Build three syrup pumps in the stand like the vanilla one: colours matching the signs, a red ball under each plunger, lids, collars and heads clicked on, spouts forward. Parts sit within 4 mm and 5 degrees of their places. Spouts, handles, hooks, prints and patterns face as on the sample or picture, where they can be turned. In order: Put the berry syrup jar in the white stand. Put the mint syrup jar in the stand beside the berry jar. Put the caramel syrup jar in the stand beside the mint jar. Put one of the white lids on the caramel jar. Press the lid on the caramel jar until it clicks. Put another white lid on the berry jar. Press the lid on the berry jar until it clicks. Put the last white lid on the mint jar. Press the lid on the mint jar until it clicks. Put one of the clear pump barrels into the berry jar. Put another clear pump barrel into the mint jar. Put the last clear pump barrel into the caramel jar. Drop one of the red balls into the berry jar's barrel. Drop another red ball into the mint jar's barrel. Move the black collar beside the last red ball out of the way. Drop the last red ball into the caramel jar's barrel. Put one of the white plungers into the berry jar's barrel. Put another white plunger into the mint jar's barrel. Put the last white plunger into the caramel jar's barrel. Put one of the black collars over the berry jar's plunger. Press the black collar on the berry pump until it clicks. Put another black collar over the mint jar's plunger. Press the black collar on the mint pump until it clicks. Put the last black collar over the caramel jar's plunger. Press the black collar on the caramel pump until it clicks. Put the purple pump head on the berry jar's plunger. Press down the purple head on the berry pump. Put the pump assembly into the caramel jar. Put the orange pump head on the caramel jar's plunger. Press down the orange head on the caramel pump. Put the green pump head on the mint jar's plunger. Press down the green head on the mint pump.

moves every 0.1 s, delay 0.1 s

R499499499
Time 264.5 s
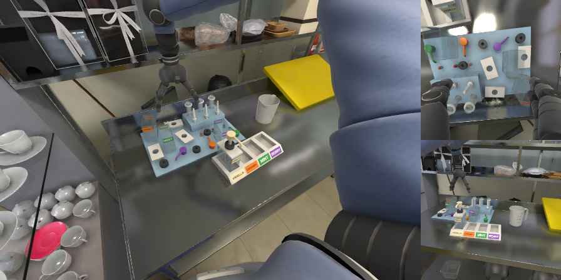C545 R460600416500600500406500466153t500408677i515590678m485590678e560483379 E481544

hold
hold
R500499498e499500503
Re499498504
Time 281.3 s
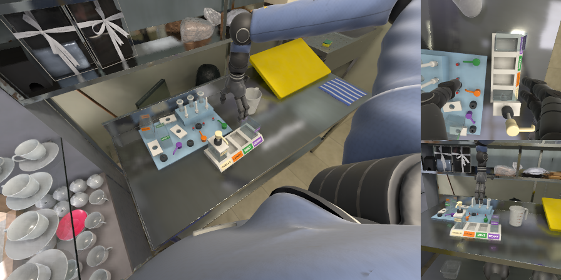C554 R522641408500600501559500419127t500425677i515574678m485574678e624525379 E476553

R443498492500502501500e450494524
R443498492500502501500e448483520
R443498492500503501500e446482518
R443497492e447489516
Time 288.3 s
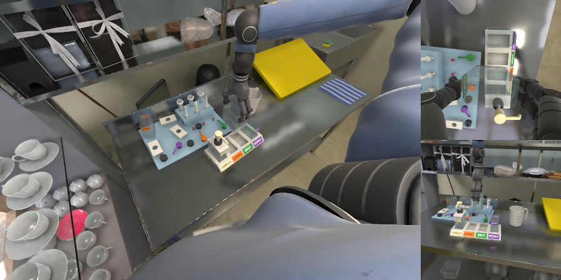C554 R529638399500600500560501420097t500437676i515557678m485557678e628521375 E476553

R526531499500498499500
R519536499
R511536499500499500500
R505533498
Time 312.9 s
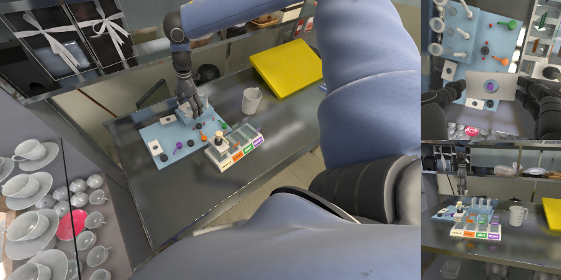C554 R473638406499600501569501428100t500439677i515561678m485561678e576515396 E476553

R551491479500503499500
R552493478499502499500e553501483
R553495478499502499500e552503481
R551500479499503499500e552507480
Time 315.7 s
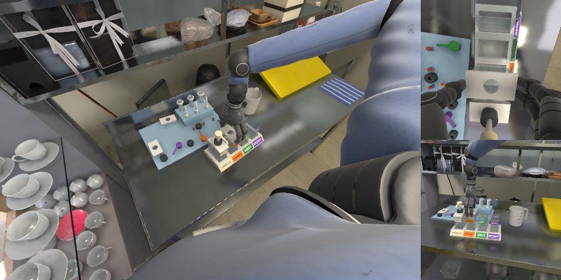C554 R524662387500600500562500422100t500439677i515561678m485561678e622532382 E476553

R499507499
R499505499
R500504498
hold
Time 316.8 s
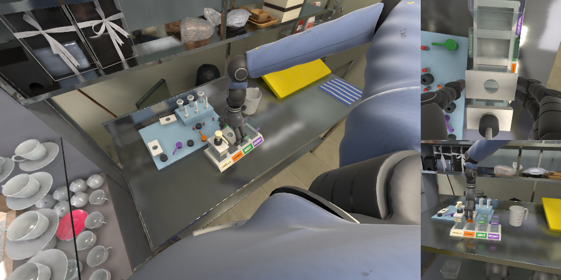C554 R524666387500600500562500422103t500437677i515562678m485562678e621535383 E476553

R500485498i500503500
R499483498
R499485498i500501500
R500490499
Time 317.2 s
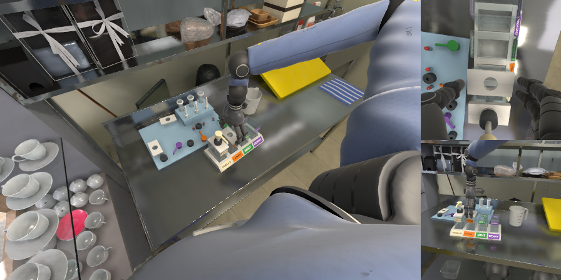C554 R524662387500600500562500422108t500434677i515565678m485564678e623533381 E476553

hold
hold
R499499498
Rt500504500i500496500m500496500
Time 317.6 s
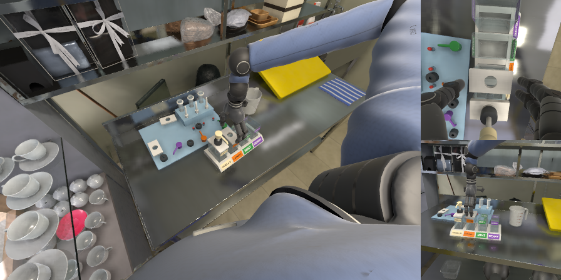C554 R524660387500600500562500422108t500434677i515565678m485564678e623532381 E476553

Rt500512500i500488500m500488500
Ri500488500
Ri500488500m500488500
Rt500504500i500488500m500488500
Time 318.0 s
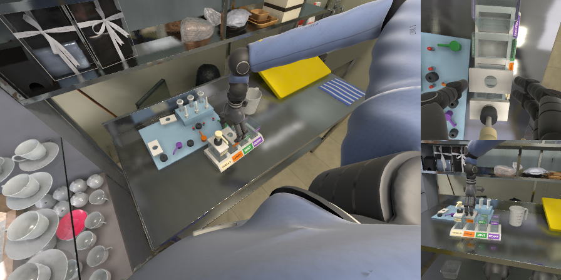C554 R524660387500600500562500422090t500443677i515556678m485555678e623532381 E476553

Rt500503500i500488500m500488500
Rt500505500i500488500m500488500
Rt500511500i500495500m500495500
Rt500511500i500495500m500495500
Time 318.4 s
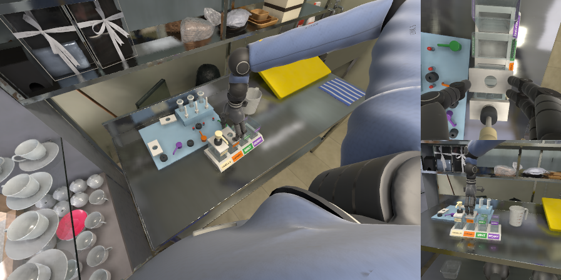C554 R524660387500600500562500422072t500448677i515543678m485542678e623532381 E476553

Rt500500499i500499500m500498500
Rt500505499i500492499m500492499
Rt500504500i500498500m500499500
Rt500508499i500496499m500496499
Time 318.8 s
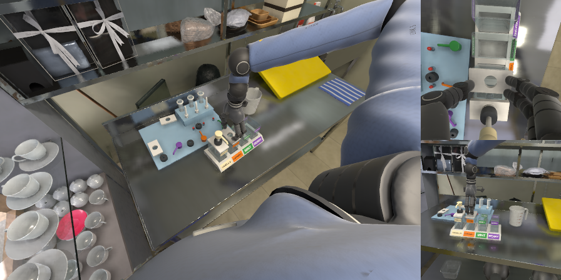C554 R524660387500600500562500422061t500455676i515538678m485537678e623532381 E476553

Rt500516497i500490498m500491498
Rt500501500i500502500m500502500
R499503499i500504501e500500500
R499507499
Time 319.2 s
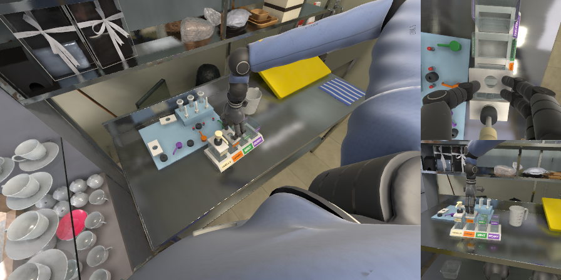C554 R524660387500600500562500422041t500468675i515531677m485531677e623532381 E476553

R499507499
R500504498
R500505498
R500508498
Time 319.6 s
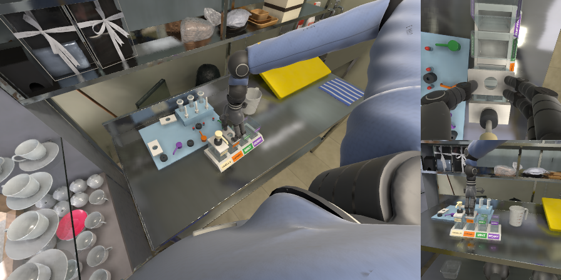C554 R524662387500600500562500422053t500461676i515537678m485537678e622532382 E476553

R500512499
R500515499i500502501m500502501
R499516499t500500501
R500517499t500501500i500500501m500500501
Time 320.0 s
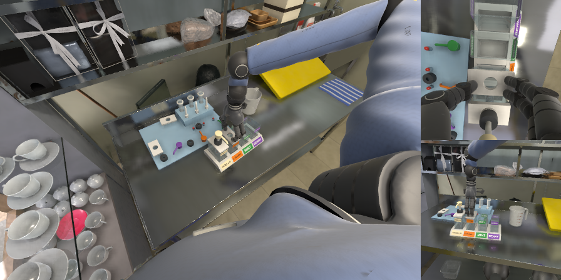C554 R524663388500600500562500422053t500461676i515537677m485537677e622533383 E476553

Rt500504500i500497501m500497501
Rt500507499i500494500m500494500
Rt500510499i500492500m500492500
hold
R500515498t500510499
R500507498t500507500i500494501m500494501
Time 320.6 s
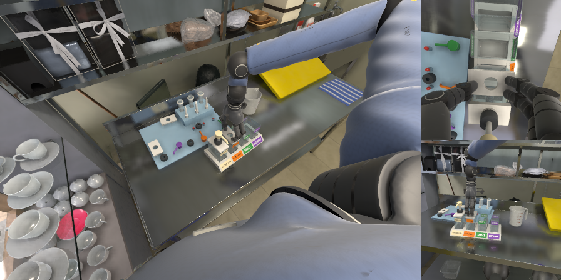C554 R524663388500600500562500422053t500462675i515538676m485537676e622533384 E476553

R500499498t500502501i500498501m500499501
R499495499t500495501i500502501m500502501
R499493498t500492501i500504501m500504501
R499493497
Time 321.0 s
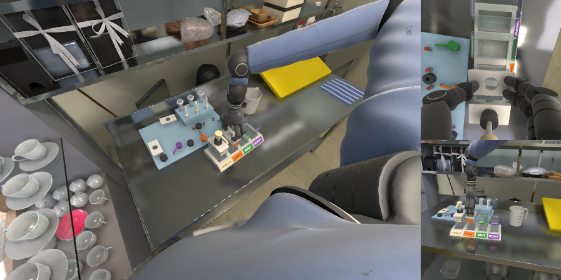C554 R524662387500600499562500422052t500463676i515537677m485537677e622533382 E476553

Rt500498500
hold
hold
hold
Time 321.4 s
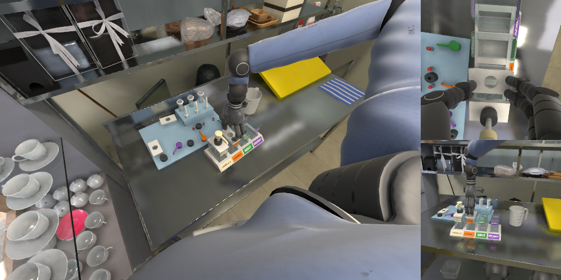C554 R524661387500600500562500422058t500459676i515539678m485539678e623532381 E476553

hold
hold
R500499499
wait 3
R499492498t500491500i500509500m500509500
R498483498t500487500i500512500m500513500e502491497
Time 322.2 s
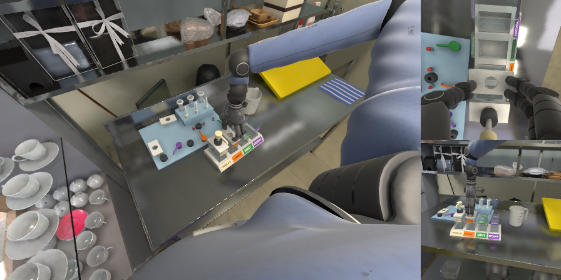C554 R524661387500600500562500422058t500459676i515539678m485539678e623533381 E476553

R496469498i500511500m500511500e504483495
R493458498t500494500
R488454498
R482457498500501499500
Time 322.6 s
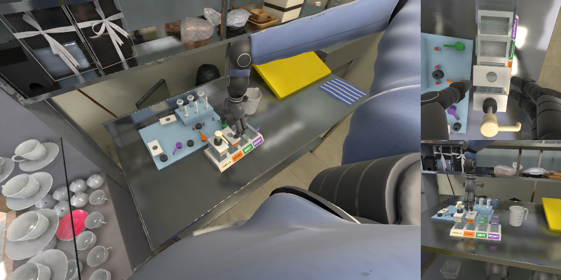C554 R523650387499600500562501422081t500447676i515551678m485551678e624526380 E476553

R474465498500505499500e481478507
R468473498500509500500
R462482498499514500500
R458489498499517500500
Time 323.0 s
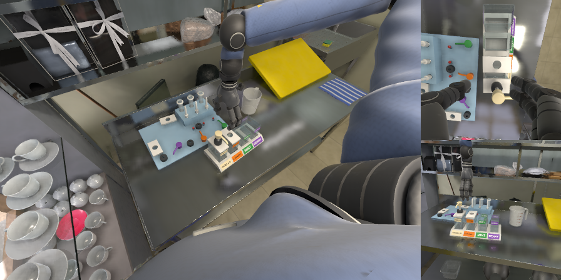C554 R513635387500600501557501418082t500447676i515551678m485551678e616517382 E476553

R455497498500519500500
R454503498500519500500e455499519
R454508497500520500500e455501518
R454510497500520501500e455506516
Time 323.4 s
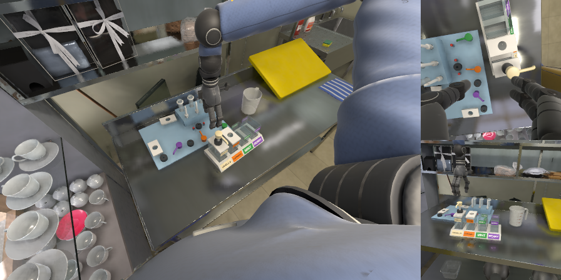C554 R496634386501600500534500406082t500447676i515551678m485551678e597515390 E476553

R455513497500520501500e457508514
R455512498501520501500e457510513
R455512498501520501500e458513512
R454511497500520501500e458513510
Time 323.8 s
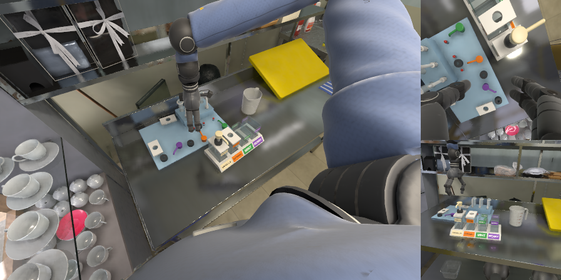C554 R477639385501600500505500400082t500447676i515551678m485551678e577516396 E476553

R455512497500519501500
R455512497501519500500
R455512497501520500500
R455512497500520501500e456504502
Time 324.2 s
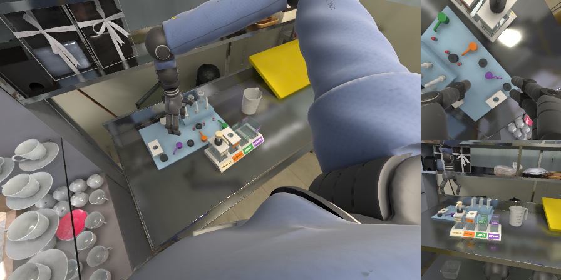C554 R458645385501600500476500403082t500447676i515551678m485551678e558521400 E476553

R456514498500520501500e455497499
R457515498501520501500e457505499
R459520498501520501500e461518500
R461524498501519501500
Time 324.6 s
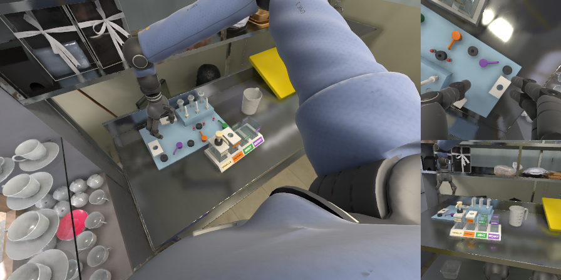C554 R440651384501600500449500414082t500447676i515551678m485551678e538523400 E476553

R464528498500519501500
R467531498500520501500
R473537498501519501500
R479542498501517500500e476536498
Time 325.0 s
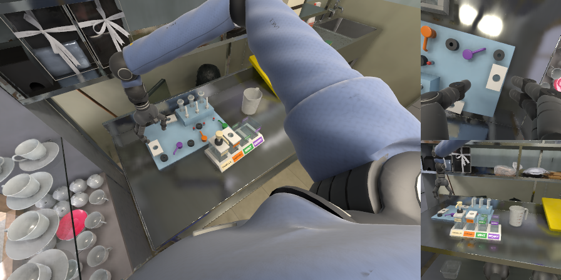C554 R425663384501600500427500432082t500447676i515551678m485551678e523534399 E476553

R487543498501512500500e484534499
R493538499501506501500e491531499
R498528499e498527501
R500517499
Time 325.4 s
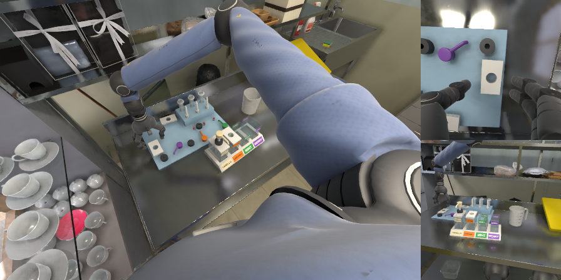C554 R419680384501600500416501446082t500447676i515552678m485551678e516547398 E476553

R500508498
hold
R500499498500500500500
R500499499
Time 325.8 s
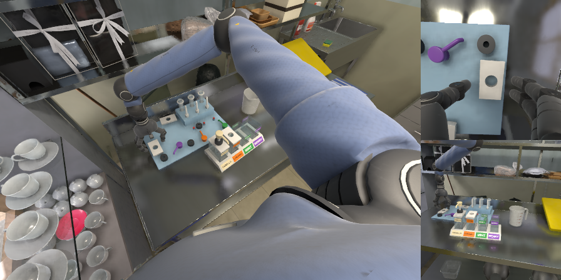C554 R419684384500600500416500446082t500447676i515552678m485551678e515551398 E476553

hold
hold
hold
R499503499t500505500i500495500m500495500
R498509499
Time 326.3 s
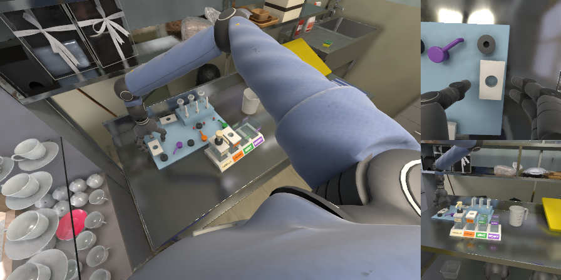C554 R419685384500600500416500446082t500447676i515552678m485551678e515551398 E476553

R498514499t500505500i500495500m500495500
R498516499t500505500i500495500m500495500
R499513499500501500500t500505500i500495500m500495500
R500508498t500505500i500495500m500495500
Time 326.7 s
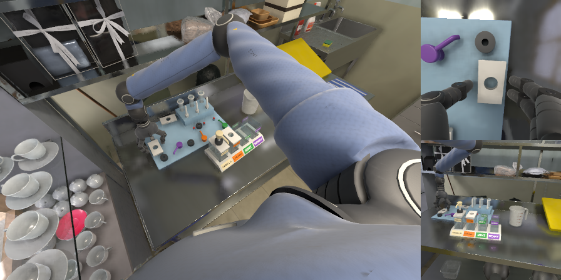C554 R418690384500600500416500446072t500452676i515546678m485546678e514555398 E476553

R500503499t500505500i500495500m500495500
R500502498t500505500i500495500m500495500
Rt500505500i500495500m500495500
R499500498t500505500i500495500m500495500
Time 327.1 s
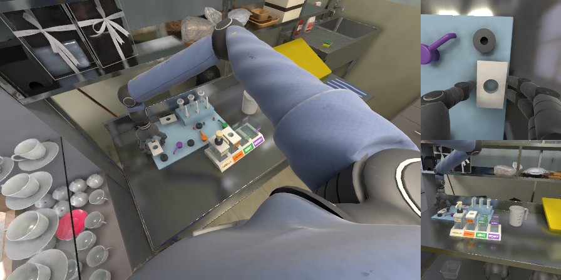C554 R418693384500600500415500447061t500458676i515541678m485541678e514557398 E476553

R499500499t500499500i500499500m500499500
Rt500503499i500498499m500498499
Rt500506499i500495499m500496499
R500500499t500509499i500494499m500494499
Rt500508499
R500497499i500493499m500493499
R500493499
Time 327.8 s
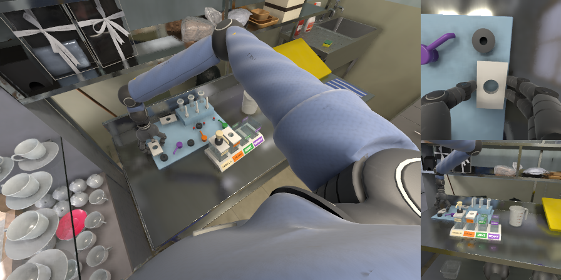C554 R418693384500600500415500447055t500461676i515539678m485539678e514557398 E476553

R500482499
R501471499
R506460500
R511455500
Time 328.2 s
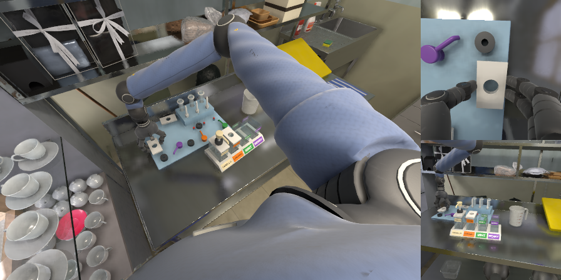C554 R419687384500600500415500447055t500461676i515538678m485538678e516553398 E476553

R518454502e521470504
R523459503
R531464506500499500500
R537470506
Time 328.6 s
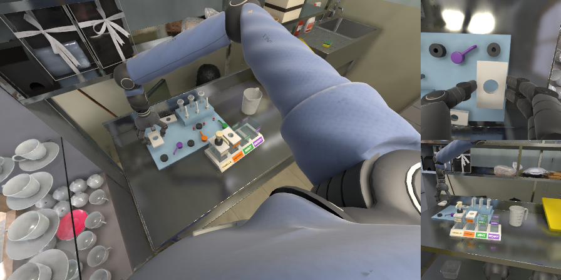C554 R424672385500600500415500447055t500461676i515538678m485538678e525542400 E476553

R543475508500499499500
R549480508500499499500e549484502
R553485509500498499500e551486500
R554488509
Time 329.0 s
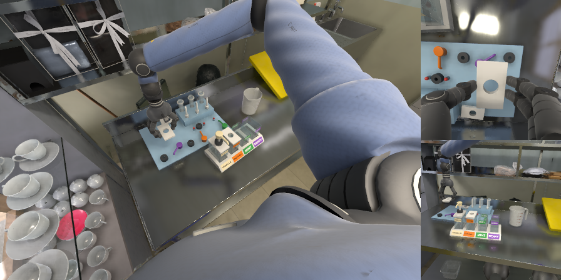C554 R443660389499600501416500446055t500461676i515538678m485538678e544535402 E476553

R554491509499499499500
R554493510499499499500
R554493510500498499500e554494492
R554492509e554495490
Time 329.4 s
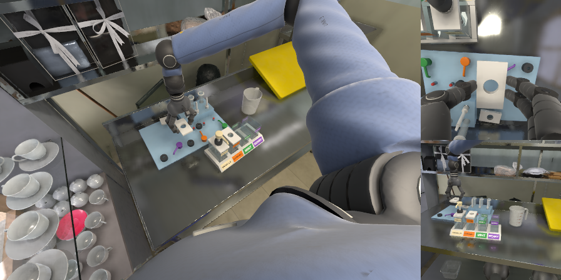C554 R465656393500600500417500444055t500461676i515538678m485538678e567532401 E476553

R554492509500499499500e555498488
R554492510500499499500e556497485
R554493510e554498483
R554492509500499500500e554500480
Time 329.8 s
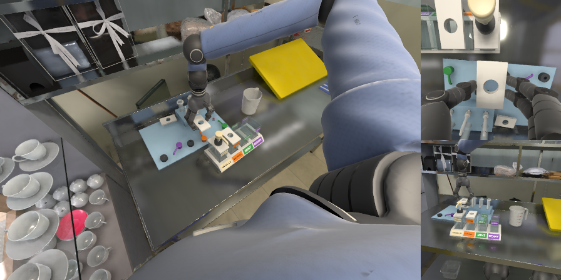C554 R488653398500600500418500442055t500461677i515538678m485538678e589530396 E476553

R554492509500498500500e553501478
R554493509e552502476
R554492509500499499500
R554491509500499499500
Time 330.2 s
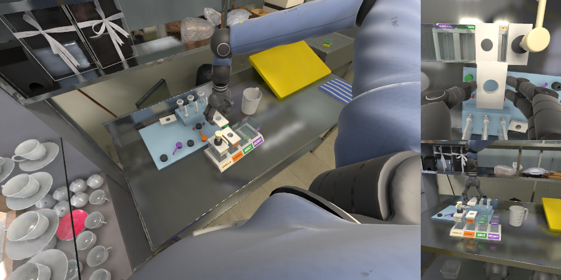C554 R511651403499600500420499441055t500461676i515538678m485538678e612529387 E476553

R554492509500499499500
R554493510500499499500e543506471
R554495510500499499500e541506470
R552499509500498499500e539507470
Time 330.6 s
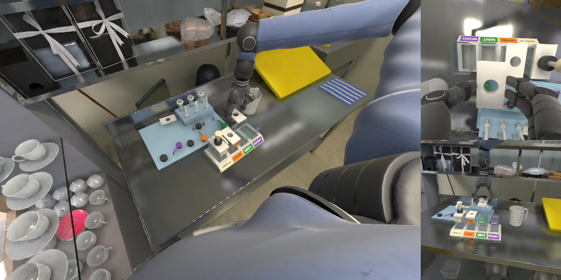C554 R533648408499600500421500439055t500461677i515538678m485538678e632532375 E476553

R546505507
R537511506
R524517504
R512521502
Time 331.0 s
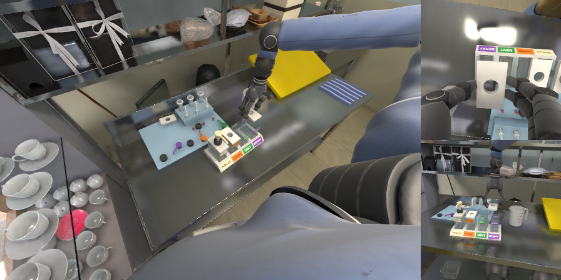C554 R552650412499600500422499438055t500461677i515538678m485538678e645535364 E476553

R504519500
R500512499
R499505498
hold
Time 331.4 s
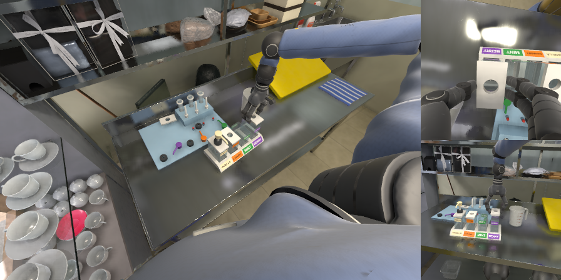C554 R556658413500600500422500438055t500461677i515538678m485538678e646538364 E476553

R500499498
hold
hold
hold
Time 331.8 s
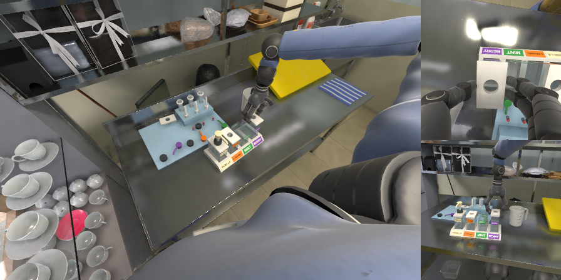C554 R556659413500600500422500438055t500461677i515538678m485538678e646539364 E476553

hold
hold
R499498498
R499497498
R499497498
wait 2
R499503499
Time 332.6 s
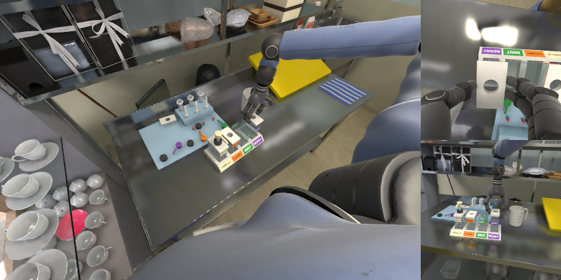C554 R556658413500600500422500438055t500461677i515538678m485538678e646539364 E476553

R499508499
R499512498e497502503
R498512498500501500500
R498510499
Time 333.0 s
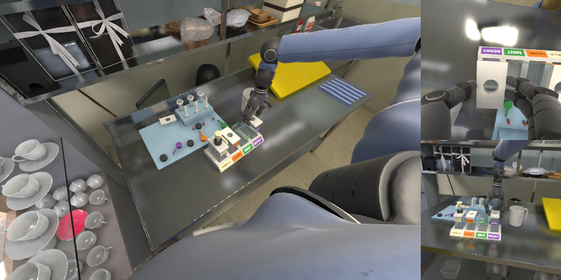C554 R556662413500600500422500438055t500461677i515538678m485538678e645539365 E476553

R499508499
R500505499
R500504498
R500504498501500500500
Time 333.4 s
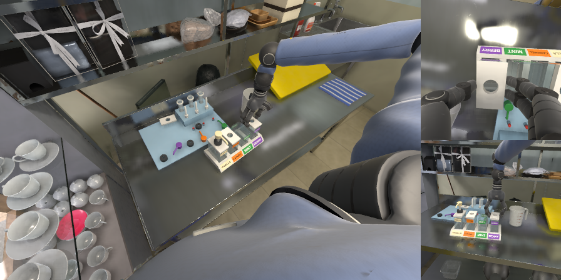C554 R555666413500600500421500439055t500461677i515538678m485538677e644541366 E476553

Rt500508498m500496500
hold
hold
R500503501
R499503502
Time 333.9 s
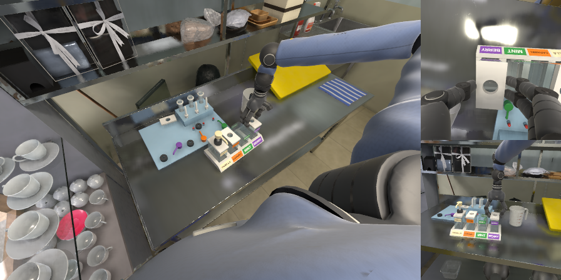C554 R555666413499600500421499439055t500460676i515537677m485537677e645541366 E476553

R498503500
R497503497
R498503496
R500503495
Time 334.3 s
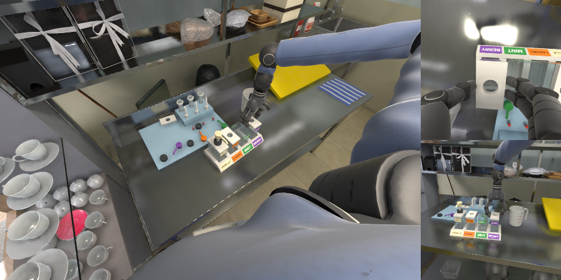C554 R555666413499600500421499439055t500460676i515537677m485538677e644541366 E476553

R502503496
R504503497
R505503498
R505503500
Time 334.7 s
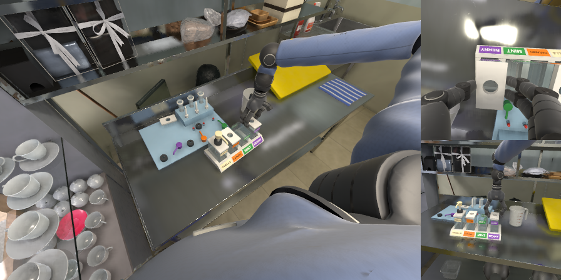C554 R555666412499600500421499439055t500460676i515537677m485538677e645541365 E476553

R502503501
R500503502
R498503502
R497503501
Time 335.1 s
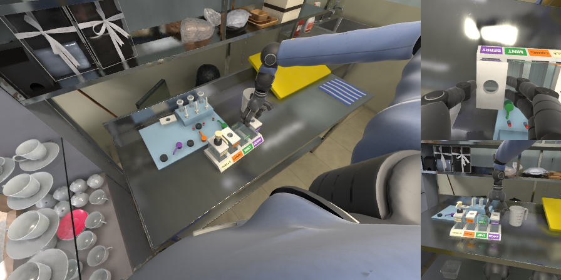C554 R556666413499600500421499438055t500461676i515538677m485538677e645541365 E476553

R498503498
R499502496
hold
R500503497
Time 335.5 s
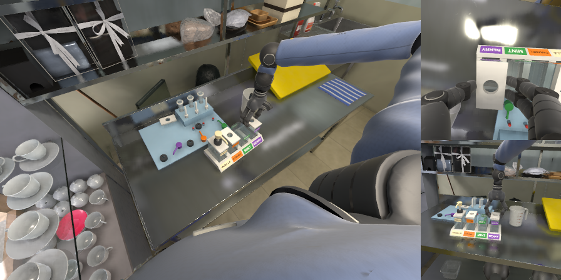C554 R555666413499600500421499438055t500461676i515538677m485538677e645541366 E476553

hold
hold
R501498498
R501493498
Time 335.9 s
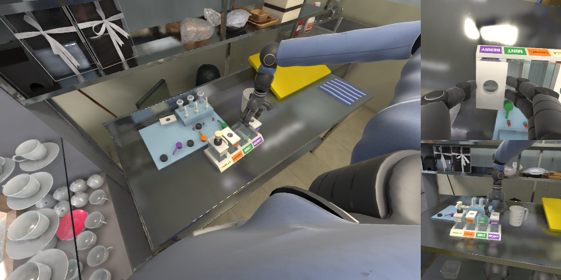C554 R555666413499600500421499438055t500461676i515538677m485538677e645541365 E476553

R500487498
R499483498e501492498
R499484498e500493499
R499488498
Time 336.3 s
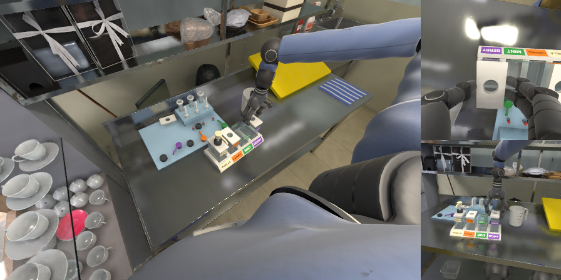C554 R556661412500600501421500439055t500461676i515538678m485538678e646539364 E476553

R499492498
hold
hold
hold
hold
